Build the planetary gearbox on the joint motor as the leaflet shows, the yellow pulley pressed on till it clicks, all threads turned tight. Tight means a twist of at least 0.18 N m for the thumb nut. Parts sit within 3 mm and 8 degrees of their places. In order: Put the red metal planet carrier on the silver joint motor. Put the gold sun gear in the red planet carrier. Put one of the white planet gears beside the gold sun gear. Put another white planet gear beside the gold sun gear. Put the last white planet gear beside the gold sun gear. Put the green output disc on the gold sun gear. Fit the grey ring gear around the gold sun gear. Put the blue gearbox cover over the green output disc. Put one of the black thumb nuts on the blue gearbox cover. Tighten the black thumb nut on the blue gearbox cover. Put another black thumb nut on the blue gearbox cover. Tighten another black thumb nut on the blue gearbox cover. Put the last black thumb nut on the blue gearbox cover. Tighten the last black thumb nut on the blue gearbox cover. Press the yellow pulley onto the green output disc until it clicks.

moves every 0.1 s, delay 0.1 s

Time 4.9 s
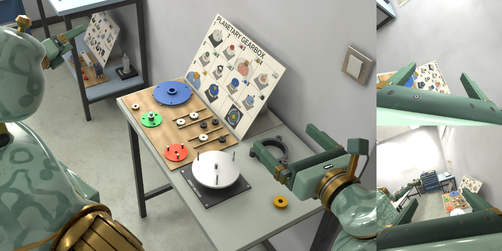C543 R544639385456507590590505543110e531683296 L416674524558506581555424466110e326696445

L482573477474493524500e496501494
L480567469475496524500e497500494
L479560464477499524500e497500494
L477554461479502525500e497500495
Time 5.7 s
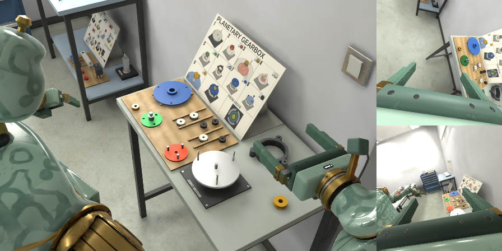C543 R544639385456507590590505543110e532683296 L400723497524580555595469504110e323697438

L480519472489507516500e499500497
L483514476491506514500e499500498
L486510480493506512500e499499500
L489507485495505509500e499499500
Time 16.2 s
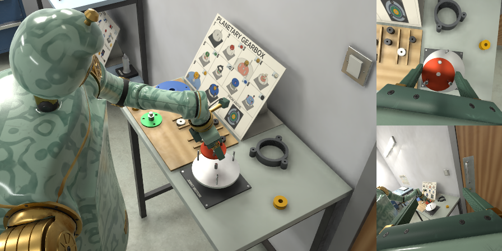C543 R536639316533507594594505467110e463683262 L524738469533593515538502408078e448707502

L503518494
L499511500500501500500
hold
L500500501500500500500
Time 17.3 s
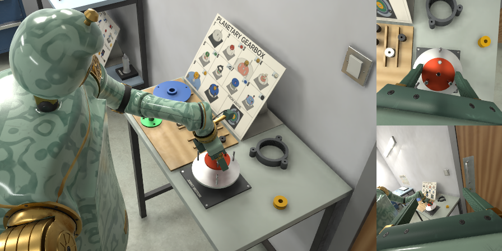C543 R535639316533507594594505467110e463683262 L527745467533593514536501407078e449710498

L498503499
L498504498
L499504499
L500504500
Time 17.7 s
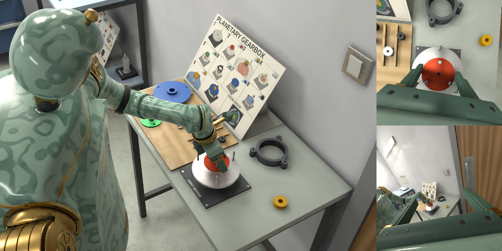C543 R535639316533507594594505467110e463683262 L526746466533593514536501407078e449711498

L500504500
L499505500
L499505500
L500504500
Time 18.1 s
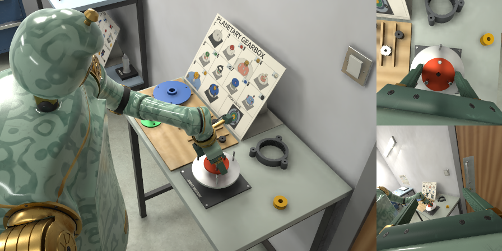C543 R535639316533507594594505467110e463683262 L526749466533593514536501407078e448711497

L500504500
L500505499
L500505500
L500504500
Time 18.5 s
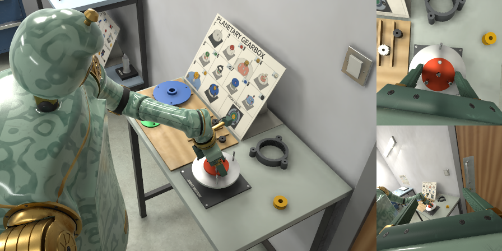C543 R535639316533507594594505467110e463683262 L526751466533593514536501407078e447711497

L500504500
L499505500
L499504500
hold
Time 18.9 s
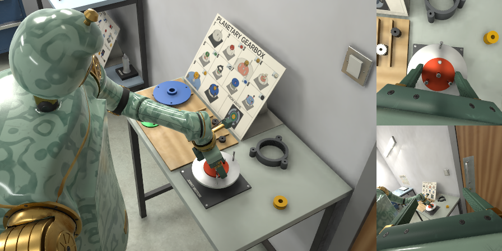C543 R535639316533507594594505467110e463683262 L526753466533593514536501407078e447712497

hold
L500502500501499500511
L500501500
hold
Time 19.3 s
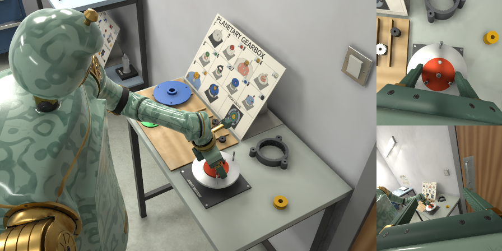C543 R535639316533507594594505467110e463683262 L526753466534593514537501407088e447711497

L500501500500500501500
hold
hold
hold
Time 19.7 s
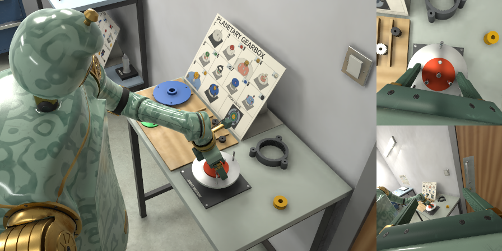C543 R535639316533507594594505467110e463683262 L526753466533593514537501407089e447712497

hold
L500488500e502500498
L499475502500499500500e504498500
L491468512500494499500e499495507
L480470524501487499500e490491515
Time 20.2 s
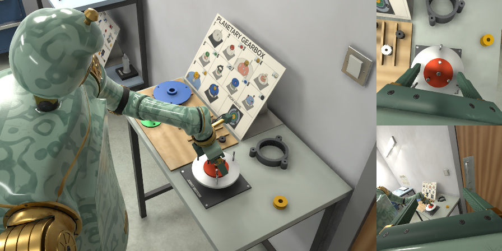C543 R535639316533507594594505467110e463683262 L526746467533593514538501407089e448711497

L470479536501483500500e478486522
L466489542501482500460e468480525
L463497545501482500460e461477525
L462501545501481500460e458474523
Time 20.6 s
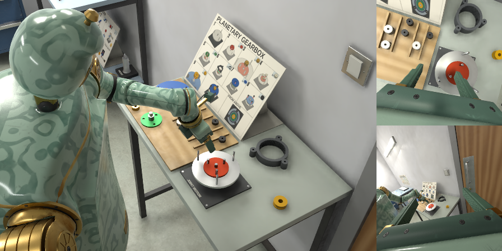C543 R535639316533507594594505467110e463683262 L513738482530593523559501419062e439706505

L461504546500481501500e457474519
L462505546500481501500e456475513
L462507545501481500500e456480505
L462508545502481500500e457485497
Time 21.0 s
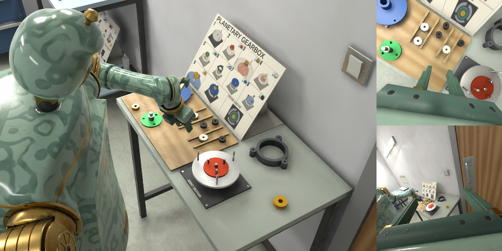C543 R535639316533507594594505467110e463683262 L497740500523593529578500437037e420695513

L461509545501482500500e458492489
L461509546501481500500e461495486
L461509545501481500500e466497484
L462509545502481501500e471498484
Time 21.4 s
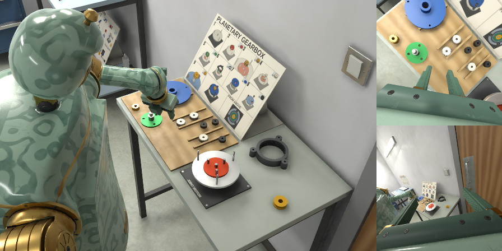C543 R535639316533507594594505467110e463683262 L481744519515592535592500460037e403691510

L461510544502481501500e476500484
L461510544501482500500
L461511544501482500500
L462511543501482500500
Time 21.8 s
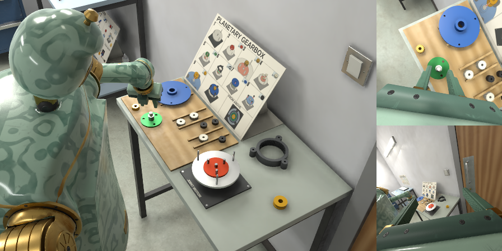C543 R535639316533507594594505467110e463683262 L466748537506592538599500485037e392690503

L464513541501482500500
L469515536501484500500
L480516523501489500500
L491516510501495500500e503509495
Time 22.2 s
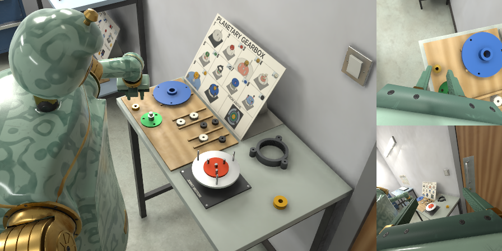C543 R535639316533507594594505467110e463683262 L452754553497592539600500509037e389690500

L497511503
hold
hold
hold
hold
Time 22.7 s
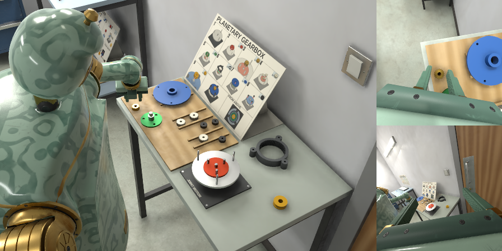C543 R535639316533507594594505467110e463683262 L451757554496592539599500511037e390693499

L502508499500504500500
L505515498500508500500
L504514498
L502510499500503500500
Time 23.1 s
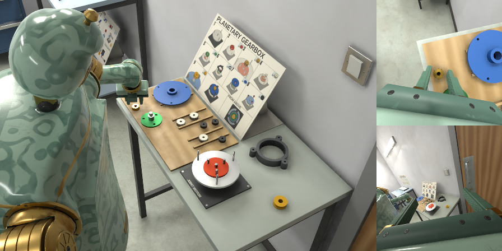C543 R535639316533507594594505467110e463683262 L452761553498592540600500505037e390693499

L500505500
hold
hold
L500500500500500500475
hold
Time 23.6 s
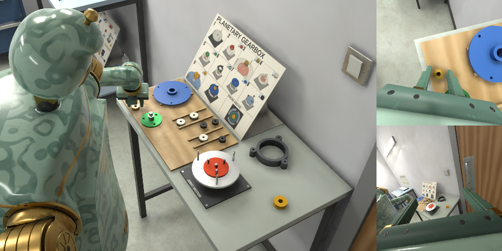C543 R535639316533507594594505467110e463683262 L452763553499592540600500503037e390694499

hold
hold
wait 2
L500490500
L502480498
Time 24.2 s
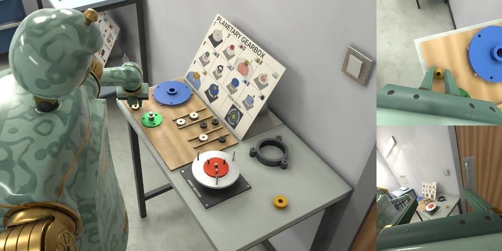C543 R535639316533507594594505467110e463683262 L452763553499592540600500503025e391694499

L510472487500505500500
L520471475500511500500
L529474466500514500500e502496505
L534480461500515500500
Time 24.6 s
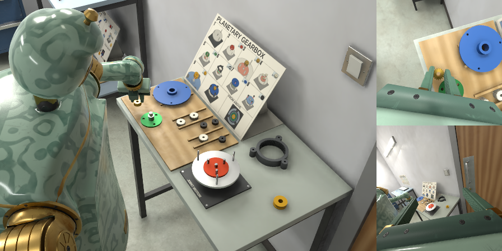C543 R535639316533507594594505467110e463683262 L456753548502592540600500496025e388690500

L537484458500515500500
L537485457499515500500
L537486456499515500500
L537487457499515500500e527502516
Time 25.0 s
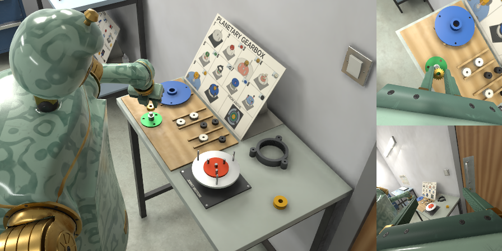C543 R535639316533507594594505467110e463683262 L471746531510592539597500475025e393690504

L537488456499515500500e533504516
L538489456500515500500e538504517
L538490455500516500500
L538489456499516500500
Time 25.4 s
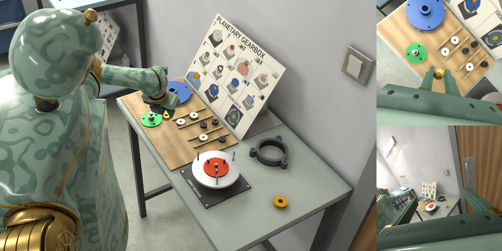C543 R535639316533507594594505467110e463683262 L486741513517592536589501455025e406691511

L537490456499515499500e546510505
L537491456499515499500e545520494
L537492455499515499500e546526486
L538494454499516500500e546528480
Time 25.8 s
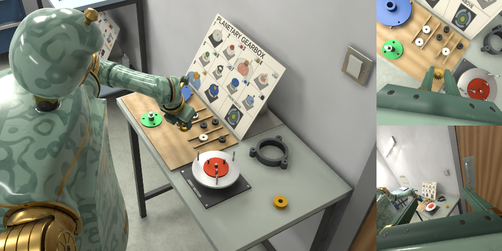C543 R535639316533507594594505467110e463683262 L502737495525592532578501437025e426695514

L538497454499516500500e545528474
L538500455499515499500e542525471
L534508458499514499500e533520472
L528515465500513499500e523515476
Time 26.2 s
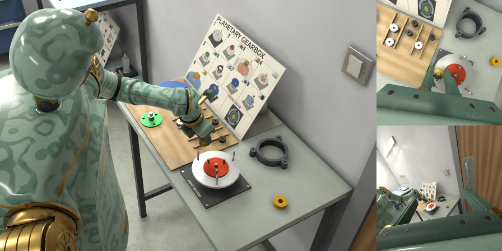C543 R535639316533507594594505467110e463683262 L518736477531592525562501421025e445706504

L518519478500509499500e510509485
L508518490499505499500e500504494
L501511497
hold
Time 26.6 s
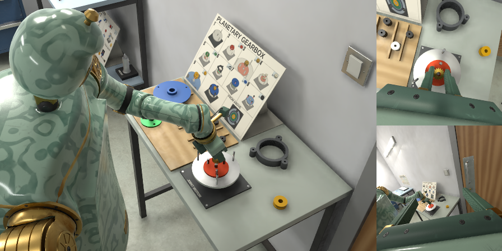C543 R536639316533507594594505467110e463683262 L526743467534592521551501414025e451710497

L499501500500501500500
L500500500
hold
hold
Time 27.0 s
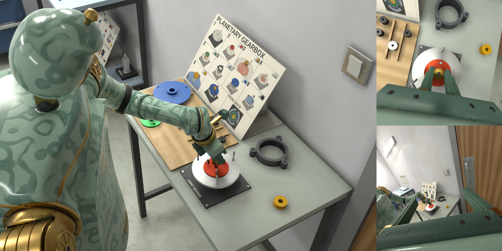C543 R535639316533507594594505467110e463683262 L526744466535592520550500413025e450710497

L500500500
L500501500
L499502500
L499503500
L499503500
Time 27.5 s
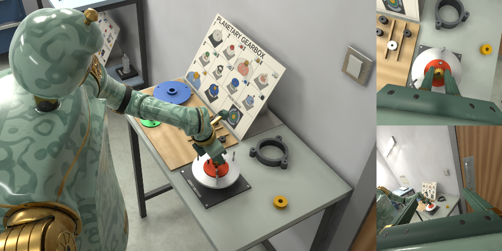C543 R535639316533507594594505467110e463683262 L526745466534592520550500413025e450710497

L500504500
L500504500
L500505500
L500505500
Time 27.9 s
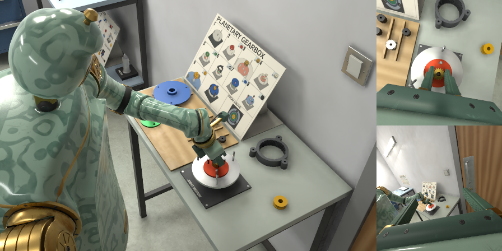C543 R535639316533507594594505467110e463683262 L526747466534592520550500413025e449711497

L500504500
L500504500
L500504500
L500504500
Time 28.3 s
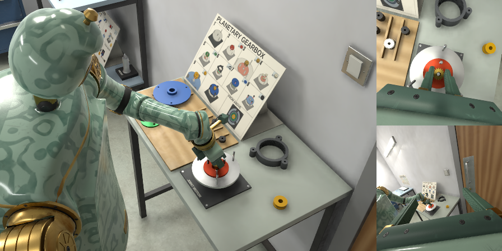C543 R535639316533507594594505467110e463683262 L526749466534592520550500413025e449711497

L500505500
L500505500
hold
hold
L500504500499500501510
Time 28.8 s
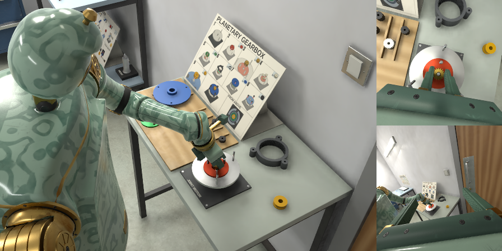C543 R535639316533507594594505467110e463683262 L526749466535591520550500413025e449711497

L500502500499500501508
hold
hold
hold
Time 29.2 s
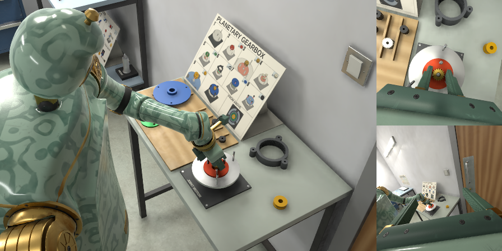C543 R536639316533507594594505467110e463683262 L526750466534592520550500413033e449711497

hold
hold
L500490501
L499481504
L495482520500497500500
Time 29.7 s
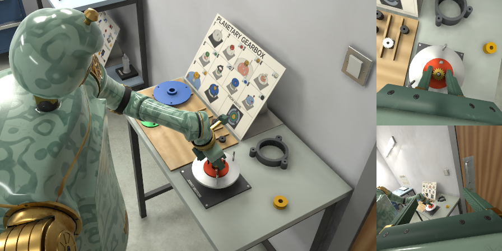C543 R535639316533507594594505467110e463683262 L526748466534592520550500413033e449711498

L491490538500493500500e485486521
L489499551500492500500e477482525
L488508554500492501509
L487513556501491501500
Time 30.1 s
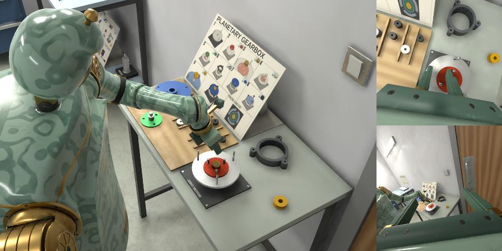C543 R535639316533507594594505467110e463683262 L523743480533592522556500417033e444705505

L487515555500491500500
L488518552500492500500e478481515
L489520545500493500500e483489508
L493520528501495500500
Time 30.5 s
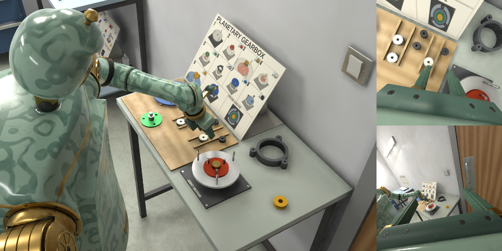C543 R535639316533507594594505467110e463683262 L518750503529592526566500425042e433696514

L497519512501497500500
L499512503
hold
hold
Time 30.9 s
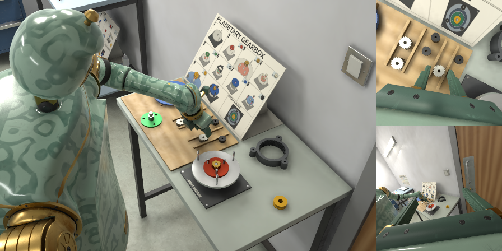C543 R535639316533507594594505467110e463683262 L516757511528592528570500428042e431696514

hold
hold
L502508500499500500500
L505516501
L504516501
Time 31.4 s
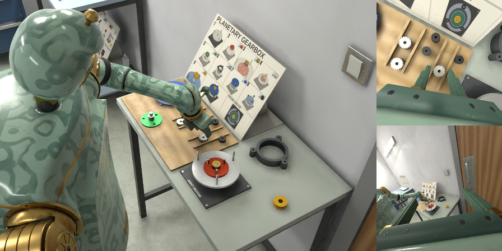C543 R535639316533507594594505467110e463683262 L516758511528592527570500428042e431696514

L502510500
L499505499
hold
hold
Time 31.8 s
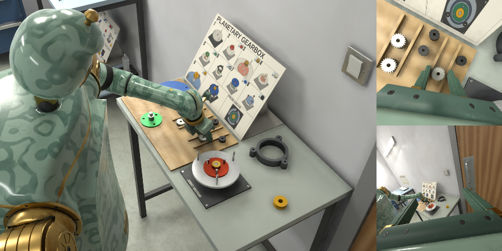C543 R535639316533507594594505467110e463683262 L517763511528592527570500428042e432699512

L500500500500500500475
hold
hold
hold
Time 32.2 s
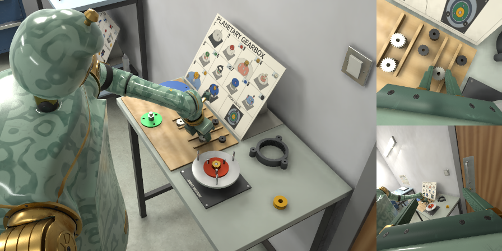C543 R535639316533507594594505467110e463683262 L517764511528592527570500428029e432699512

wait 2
L500490500
L500480498500502500500
L501471485500512500500e498486510
L502468470499524500500e498483511
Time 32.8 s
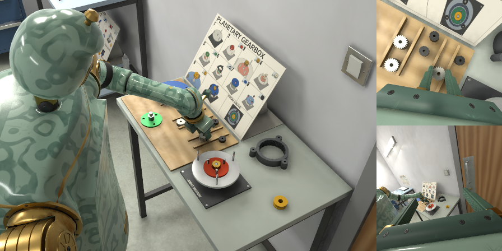C543 R535639316533507594594505467110e463683262 L517760510528592527569500428029e432697513

L503469458499531500500
L502473450499534500500
L502477446500535500500
L502479446499534500500e512500500
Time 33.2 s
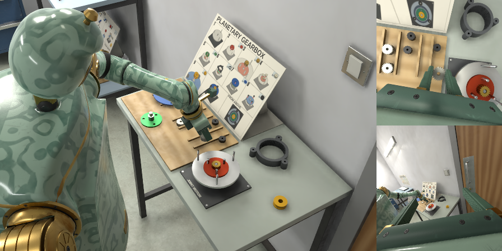C543 R535639316533507594594505467110e463683262 L518747494537592514535500406029e432691517

L502482447499533500500e515507495
L501487452499529500500e515510493
L501498468499520500500
L500508483499512500500
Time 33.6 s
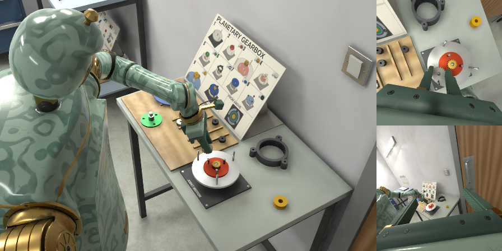C543 R535639316533507594594505467110e463683262 L519740473539592496490500400029e438692516

L500508494
hold
hold
hold
hold
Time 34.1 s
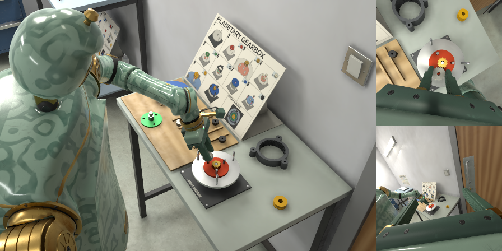C543 R535639316533507594594505467110e463683262 L519742469538592491480499402029e439695515

L500500500
L501501501
L502503501501500500500
L502504501
L500505501
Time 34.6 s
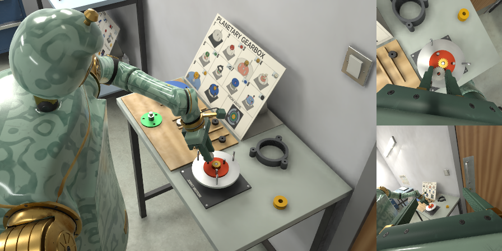C543 R535639316533507594594505467110e463683262 L520743469538592492480500402029e439695514

L499505500
L499505500
L500506500
L500505500
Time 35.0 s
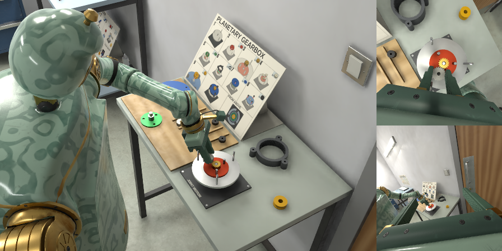C543 R535639316533507594594505467110e463683262 L520746469538592492480500402029e439696514

L500505500
L500505500
L500505500
L500504500
